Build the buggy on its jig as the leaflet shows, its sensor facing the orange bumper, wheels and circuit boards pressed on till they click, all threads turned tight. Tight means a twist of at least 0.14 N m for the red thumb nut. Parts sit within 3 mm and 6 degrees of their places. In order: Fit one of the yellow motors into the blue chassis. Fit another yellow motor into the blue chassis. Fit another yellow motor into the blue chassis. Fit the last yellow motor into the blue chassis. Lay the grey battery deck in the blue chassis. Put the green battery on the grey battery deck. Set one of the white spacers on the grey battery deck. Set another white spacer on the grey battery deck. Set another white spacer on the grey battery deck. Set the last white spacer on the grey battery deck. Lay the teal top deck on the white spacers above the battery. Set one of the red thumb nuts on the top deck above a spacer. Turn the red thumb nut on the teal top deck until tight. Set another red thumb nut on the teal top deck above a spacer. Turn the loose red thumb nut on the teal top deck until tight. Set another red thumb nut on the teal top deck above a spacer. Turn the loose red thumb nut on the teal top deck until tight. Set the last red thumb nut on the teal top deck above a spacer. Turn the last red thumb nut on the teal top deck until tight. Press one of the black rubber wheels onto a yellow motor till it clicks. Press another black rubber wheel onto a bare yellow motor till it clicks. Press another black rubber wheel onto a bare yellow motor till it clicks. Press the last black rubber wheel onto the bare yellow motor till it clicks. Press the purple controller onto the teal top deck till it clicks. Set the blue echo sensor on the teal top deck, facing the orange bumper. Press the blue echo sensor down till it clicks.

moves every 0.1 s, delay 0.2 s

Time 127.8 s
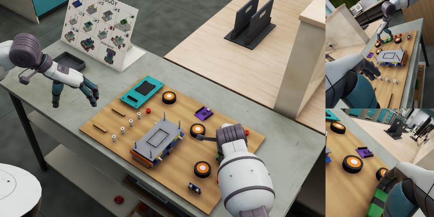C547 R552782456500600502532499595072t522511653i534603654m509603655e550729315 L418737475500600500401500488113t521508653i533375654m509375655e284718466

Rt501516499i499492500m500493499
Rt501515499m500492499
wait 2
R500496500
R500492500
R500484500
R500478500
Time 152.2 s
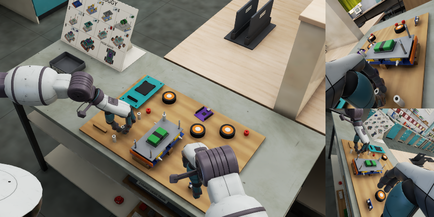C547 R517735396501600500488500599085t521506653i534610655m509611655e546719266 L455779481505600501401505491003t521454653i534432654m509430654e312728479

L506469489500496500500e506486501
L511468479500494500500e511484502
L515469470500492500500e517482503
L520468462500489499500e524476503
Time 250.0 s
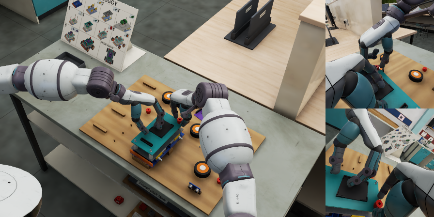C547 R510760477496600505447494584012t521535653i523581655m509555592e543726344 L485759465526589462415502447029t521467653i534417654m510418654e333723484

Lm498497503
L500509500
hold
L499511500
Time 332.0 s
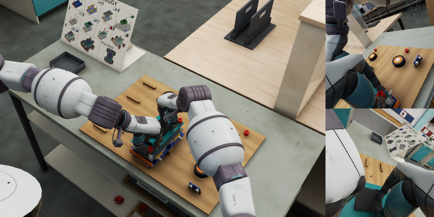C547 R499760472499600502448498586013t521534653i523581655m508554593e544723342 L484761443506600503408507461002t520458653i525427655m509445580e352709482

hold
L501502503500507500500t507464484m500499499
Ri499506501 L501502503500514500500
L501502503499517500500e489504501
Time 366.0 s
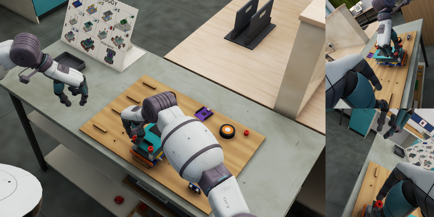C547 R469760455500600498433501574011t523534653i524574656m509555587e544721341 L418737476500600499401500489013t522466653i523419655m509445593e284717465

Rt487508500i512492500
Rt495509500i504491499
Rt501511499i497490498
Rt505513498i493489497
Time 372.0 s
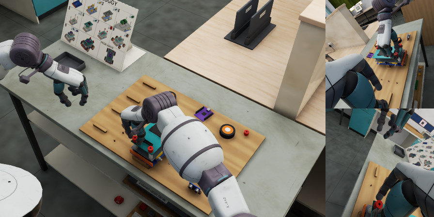C547 R469760455500600498433501574011t516534653i530575655m509555587e544721341 L418737476500600499401500489013t522466653i523419655m509445593e284717465

Rt501510499i499491498
Rt505513498i494489497
Rt507509499
Ri496494498
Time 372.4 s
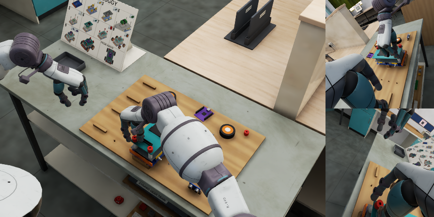C547 R469760455500600498433501574000t510540654i539566655m509555587e544721340 L418737476500600499401500489013t522466653i523419655m509445593e284717465

Rt507507499i496494498
Rt508507498i495495497
Rt509507497i494495497
Rt510508497i494495497
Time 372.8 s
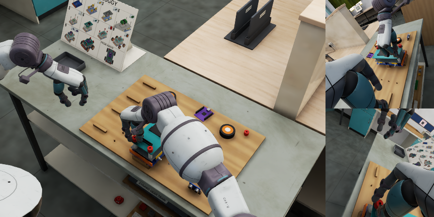C547 R469760455500600498433501574000t513540655i534565655m509555587e544721340 L418737476500600499401500489013t522466653i523419655m509445593e284717465

Rt510509497i494493497
Rt509510497i495492497
Rt508511497
Rt502501499i498501500
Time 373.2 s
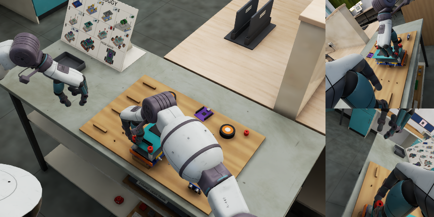C547 R469760455500600498433501574005t520537654i527570656m509555587e544721341 L418737476500600499401500489013t522466653i523419655m509445593e284717465

Rt501498499i500504500
Rt500496500i499505500
Rt498497500i501504500
Rt492499500i507501500
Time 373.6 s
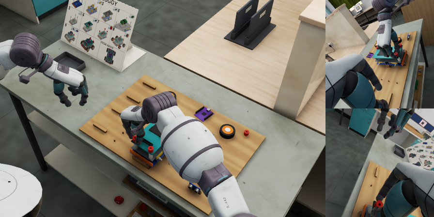C547 R469760455500600498433501574009t524535654i524573656m509555587e544721341 L418737476500600499401500489013t522466653i523419655m509445593e284717465

Rt486504500i512497500
Rt485508500i514493500
Rt490509500i509492500
Rt498510500i501491499
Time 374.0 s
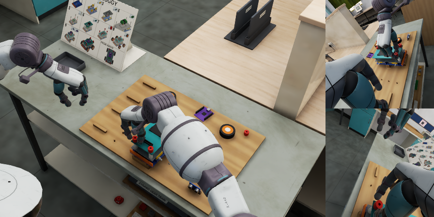C547 R469760455500600498433501574009t513535654i533574656m509555587e544721341 L418737476500600499401500489013t522466653i523419655m509445593e284717465

Rt504512498i495489497
Rt506513498i493489497
Rt507508499i495493498
Rt507507499i496494498
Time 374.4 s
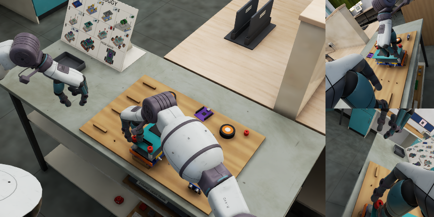C547 R469760455500600498433502574000t511542655i537564655m509555587e544721340 L418737476500600499401500489013t522466653i523419655m509445593e284717465

Rt508507498i496494497
Rt508507498i495494497
Rt509508497i494494496
Rt509509497i494493497
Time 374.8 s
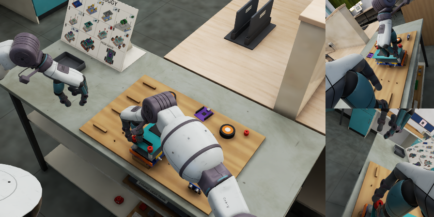C547 R469760455500600498433501574000t514540655i534566656m509555587e544721341 L418737476500600499401500489013t522466653i523419655m509445593e284717465

Rt509510496i495492496
Rt508511497
Ri499491497
Rt501499499i498502500
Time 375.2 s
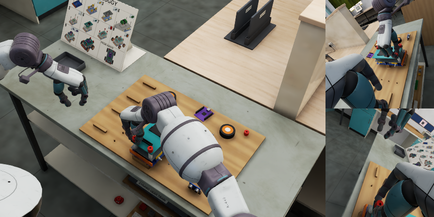C547 R469760455500600498433501574005t522537654i526570656m509555587e544721341 L418737476500600499401500489013t522466653i523419655m509445593e284717465

Rt499496499i498505500
hold
Rt494498500i504503500
Rt488502500i510499500
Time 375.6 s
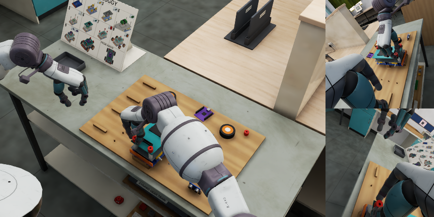C547 R469760455500600498433501574010t524534653i524574655m509555587e544721341 L418737476500600499401500489013t522466653i523419655m509445593e284717465

Rt484506500i514494500
Rt487508500i512492500
Rt495509500i504492499
Rt501511499i497490498
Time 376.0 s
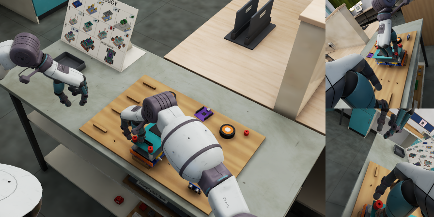C547 R469760455500600498433501574007t511536654i536572656m509555587e544721341 L418737476500600499401500489013t522466653i523419655m509445593e284717465

Rt506513498i494489497
Rt507509499i495492498
Rt507507499i496494498
Rt507507498i495495497
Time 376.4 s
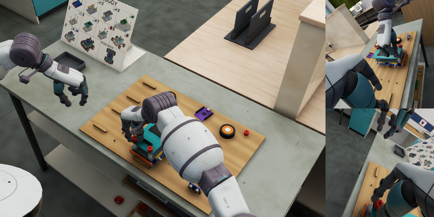C547 R469760455500600498433501574000t512542655i536564655m509555587e544721340 L418737476500600499401500489013t522466653i523419655m509445593e284717465

Rt508507498i495495497
Rt510508497i495495497
Rt510509497i495494497
Rt510510497i495493497
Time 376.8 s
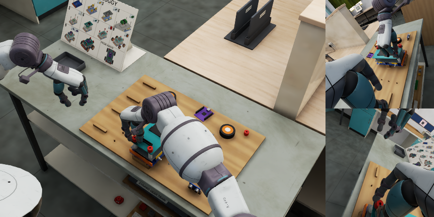C547 R469760455500600498433501574001t514539654i533567655m509555587e544721341 L418737476500600499401500489013t522466653i523419655m509445593e284717465

Rt509510497i495491497
hold
Rt503500499i498501500
Rt500498499i499504500
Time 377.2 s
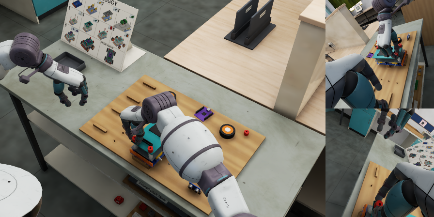C547 R469760455500600498433501574006t522537654i525570656m509555587e544721341 L418737476500600499401500489013t522466653i523419655m509445593e284717465

Rt499496500i499505500
Rt497497500i502504500
Rt491500500i508500500
Rt485505500i513496500
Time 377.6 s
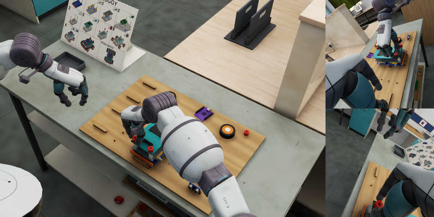C547 R469760455500600498433501574011t523534654i524575656m509555587e544721341 L418737476500600499401500489013t522466653i523419655m509445593e284717465

Rt485508500i513492500
Rt492509499i508492499
Rt500510499i500491498
Rt504512498i494489497
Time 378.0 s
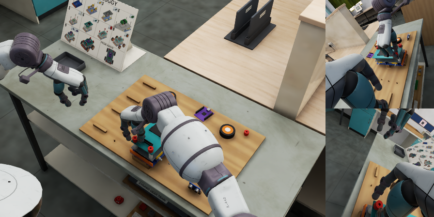C547 R469760455500600498433501574006t510537655i538570656m509555587e544721341 L418737476500600499401500489013t522466653i523419655m509445593e284717465

Rt506512498i494489497
Rt507507499i496494498
Ri496494498
Rt508507498i495495497
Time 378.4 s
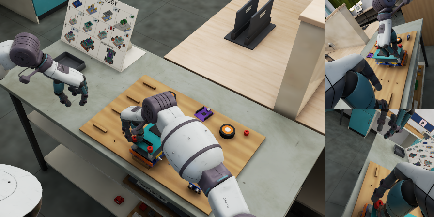C547 R469760455500600498433501574000t511542654i536564655m509555587e544721340 L418737476500600499401500489013t522466653i523419655m509445593e284717465

Rt508507498i494495497
Rt509508497i494494496
Rt509509497i494493497
Rt509510497i495492497
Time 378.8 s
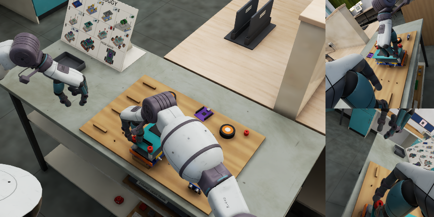C547 R469760455500600498433501574002t516539654i532568655m509555587e544721341 L418737476500600499401500489013t522466653i523419655m509445593e284717465

Rt508511497
hold
Rt501499499i499502500
Rt499496499i499505500
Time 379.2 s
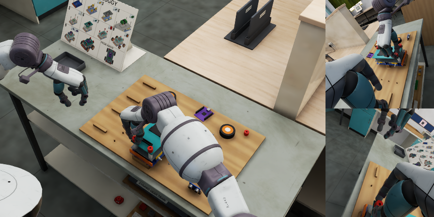C547 R469760455500600498433501574006t524537654i525571656m509555587e544721341 L418737476500600499401500489013t522466653i523419655m509445593e284717465

Rt497496500
Rt492498500i505502500
Rt487502500i511498500
Rt485507500i514493500
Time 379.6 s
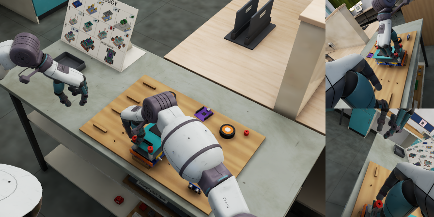C547 R469760455500600498433501574012t521533654i525575656m509555587e544721341 L418737476500600499401500489013t522466653i523419655m509445593e284717465

Rt489509500i510492500
Rt497509500i503491499
Rt502512498i496490497
Rt506513498i494489497
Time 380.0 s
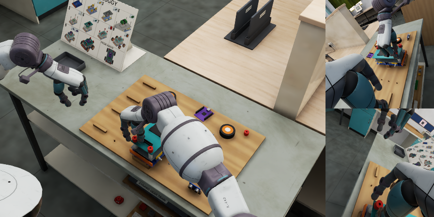C547 R469760455500600498433501574004t510538655i539569656m509555587e544721341 L418737476500600499401500489013t522466653i523419655m509445593e284717465

Rt507508499i495493498
Rt507507499i496494498
R500501501t508507498i496494497
Rt508508498i495495497
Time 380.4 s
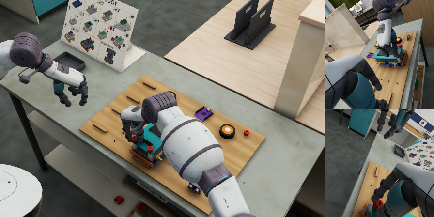C547 R469760455500600498433501574000t512541655i536564655m509555587e544721340 L418737476500600499401500489013t522466653i523419655m509445593e284717465

Rt509508497i494495497
Rt510509497i494494497
Rt510509497i494492497
Rt509510497
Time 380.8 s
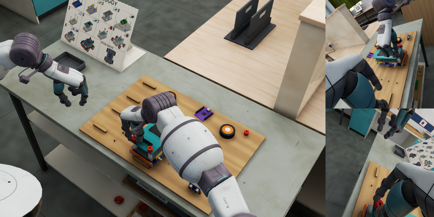C547 R469760455500600498433501574003t515539654i531569656m509555587e544721341 L418737476500600499401500489013t522466653i523419655m509445593e284717465

Rt507512497i498491497
Rt502500499i499502500
Rt499497499i499505500
Rt499496500
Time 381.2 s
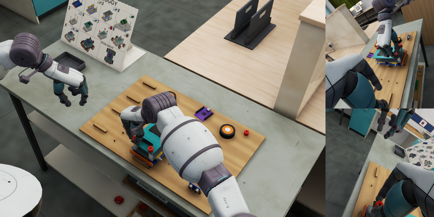C547 R469760455500600498433501574006t524537654i524570656m509555587e544721341 L418737476500600499401500489013t522466653i523419655m509445593e284717465

Rt495497500i503503500
Rt489501500i509499500
R500500500t485506500i514495500
Rt486509500i513493500
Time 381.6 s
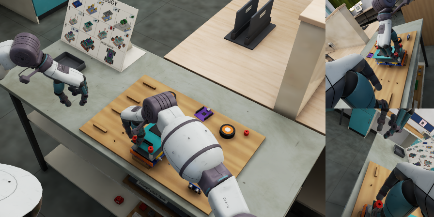C547 R469760455500600498433501574012t521533654i526575656m509555587e544721341 L418737476500600499401500489013t522466653i523419655m509445593e284717465

Rt494509500i506492499
Rt500510499i498491498
Rt505512498i494489497
Rt507509499i494492498
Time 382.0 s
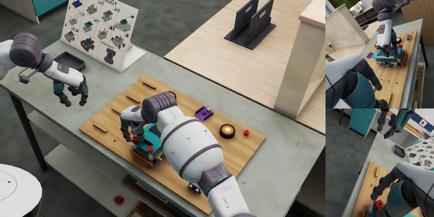C547 R469760455500600498433501574000t510541655i539566655m509555587e544721340 L418737476500600499401500489013t522466653i523419655m509445593e284717465

hold
Rt507507499i496494498
Rt508507498i496494497
Rt509507497i495495497
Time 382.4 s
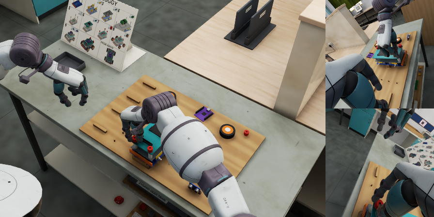C547 R469760455500600498433501574000t512541655i535565656m509555587e544721340 L418737476500600499401500489013t522466653i523419655m509445593e284717465

Rt510508497i494494497
Rt510509497i494493497
Rt509510497i495492497
Rt508512497
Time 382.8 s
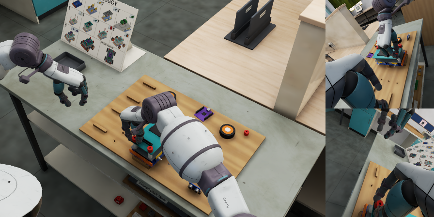C547 R469760455500600498433501574005t519537654i529569656m509555587e544721341 L418737476500600499401500489013t522466653i523419655m509445593e284717465

Rt502501499i497502500
Rt500499499i498504500
Rt500496499i499505500
Rt498497499i501504499
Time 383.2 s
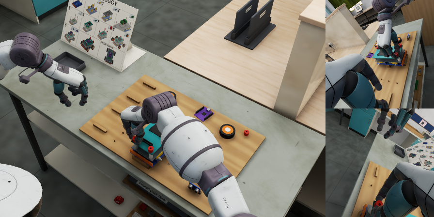C547 R469760455500600498433501574007t524536654i524571656m509555587e544721341 L418737476500600499401500489013t522466653i523419655m509445593e284717465

Rt492499500i507501500
Rt486504500i512497500
Rt485508500i514493500
Rt490509500i509492500
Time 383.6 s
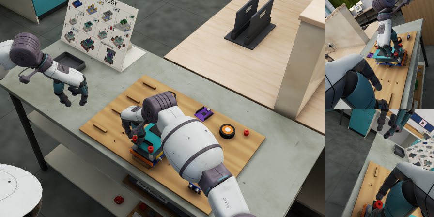C547 R469760455500600498433501574012t519533654i528575656m509555587e544721341 L418737476500600499401500489013t522466653i523419655m509445593e284717465

Rt498509500i501491499
Rt503512499i495489498
Rt506513498i493489497
Rt507508499i495493498
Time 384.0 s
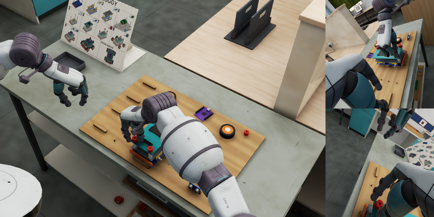C547 R469760455500600498433501574000t511541655i538564655m509555587e544721340 L418737476500600499401500489013t522466653i523419655m509445593e284717465

Rt507507498
Rt508507498i496494497
Rt509507498i495494497
Rt510508497i494495496
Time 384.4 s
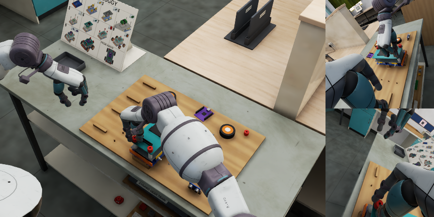C547 R469760455500600498433501574000t512541654i535565656m509555587e544721340 L418737476500600499401500489013t522466653i523419655m509445593e284717465

Rt511510497i494495497
Rt511511497i495494496
Rt509512497
Ri499491497
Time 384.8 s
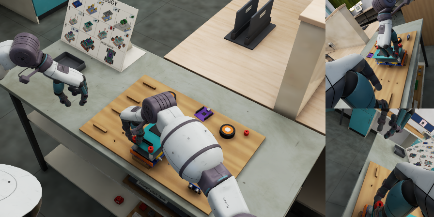C547 R469760455500600498433501574005t520537654i527570656m509555587e544721341 L418737476500600499401500489013t522466653i523419655m509445593e284717465

Rt500499499i498502500
Rt499496499i498505500
Rt498496499
Rt494498500i504503500
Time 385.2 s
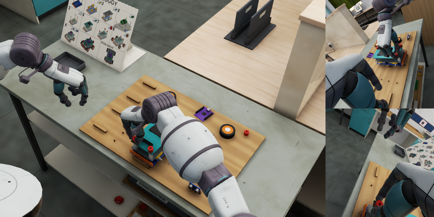C547 R469760455500600498433501574007t524536654i524572656m509555587e544721341 L418737476500600499401500489013t522466653i523419655m509445593e284717465

Rt488502500i510499500
Rt484506500i514494500
Rt487508500i512492500
Rt496509500i505492499
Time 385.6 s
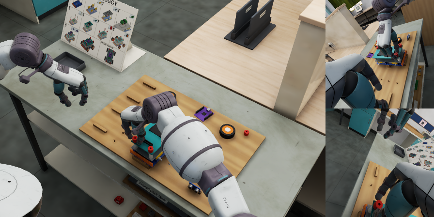C547 R469760455500600498433501574009t512535654i534573656m509555587e544721341 L418737476500600499401500489013t522466653i523419655m509445593e284717465

Rt501511499i497490498
Rt506513498i494489497
Rt507508499i495492498
Rt507507499i496494498
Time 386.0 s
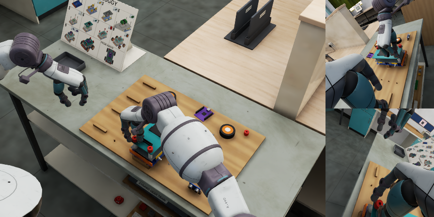C547 R469760455500600498433501574000t511542654i537564655m509555587e544721340 L418737476500600499401500489013t522466653i523419655m509445593e284717465

Ri495495497
Rt508507498i495495497
Rt509507497i494495497
Rt510508497i494494497
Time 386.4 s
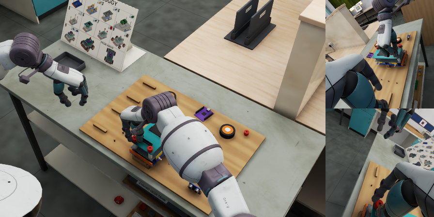C547 R469760455500600498433501574000t513541655i534565655m509555587e544721340 L418737476500600499401500489013t522466653i523419655m509445593e284717465

Rt510509497i495493497
Rt509511497i496492497
Rt507512497
Rt502500499i498501500
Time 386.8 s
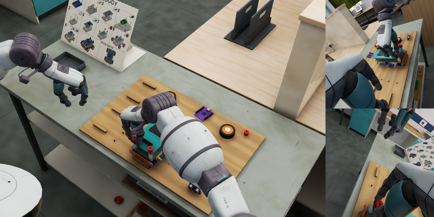C547 R469760455500600498433501574005t520537654i527570656m509555587e544721341 L418737476500600499401500489013t522466653i523419655m509445593e284717465

Rt500497499i498504500
Rt500496499i499505500
Rt497497500i502503500
Rt491500500i508500500
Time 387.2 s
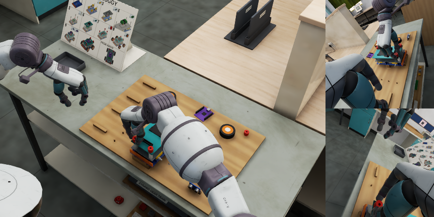C547 R469760455500600498433501574010t524534653i524574656m509555587e544721341 L418737476500600499401500489013t522466653i523419655m509445593e284717465

Rt485505500i513496500
Rt485509500i513493500
Rt491509500i507492499
Rt500510499i500491498
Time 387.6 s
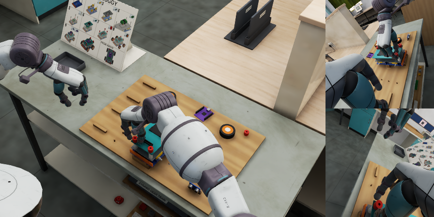C547 R469760455500600498433501574008t512536654i534573656m509555587e544721341 L418737476500600499401500489013t522466653i523419655m509445593e284717465

Rt504512498i494489497
Rt506512498i494489497
Rt507507499i496493498
Ri496494498
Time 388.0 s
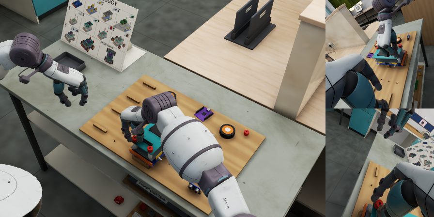C547 R469760455500600498433501574000t511542654i537565655m509555587e544721340 L418737476500600499401500489013t522466653i523419655m509445593e284717465

Rt508507498i495494497
Rt509507498i494494497
Rt510508497i494494496
Rt510509497i494493496
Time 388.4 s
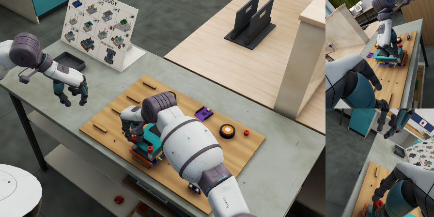C547 R469760455500600498433501574001t514540654i533567656m509555587e544721341 L418737476500600499401500489013t522466653i523419655m509445593e284717465

Rt509510497i495492497
Rt507511497
hold
Rt500498499i499502500
